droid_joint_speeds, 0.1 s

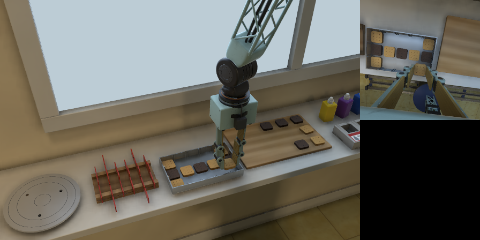R joints -21 37 123 0 21 22, 617 227 67, 0 0 -100, -1 -100 0, 41. Torso joints 107. Camera -145 655 873, 76 -26 -60, -33 -94 -1

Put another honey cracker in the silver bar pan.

[0.00, 0.05, 0.02, 0.00, -0.08, 0.00, 0.78, 0.000]
